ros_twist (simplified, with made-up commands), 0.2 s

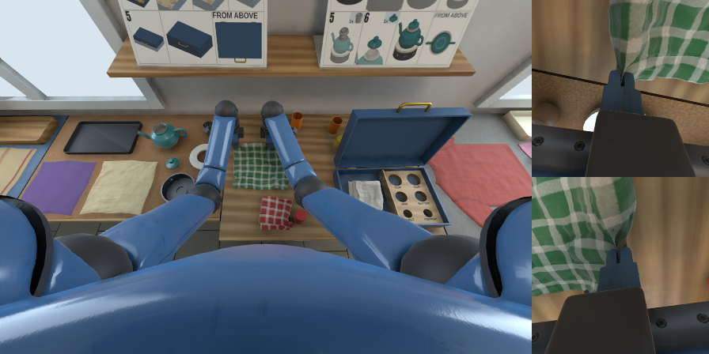R 624 -23 81, 10 -1 -99, 99 -1 10, 2. L 625 138 82, 10 0 -100, -100 1 -10, 2. Base. Head 0 63. Camera 94 0 798, 45 0 -89, 0 -100 0

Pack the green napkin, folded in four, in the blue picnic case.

right_twist: {linear: {x: -0.032, y: 0.000, z: 0.014}, angular: {x: 0.04, y: -0.11, z: 0.02}}
right_gripper: {position: 0.000}
left_twist: {linear: {x: -0.030, y: -0.003, z: 0.014}, angular: {x: 0.00, y: -0.08, z: 0.00}}
left_gripper: {position: 0.001}
cmd_vel: {linear: {x: 0.000, y: 0.000}, angular: {z: 0.00}}
head: {pan: 0.00, tilt: 0.00}
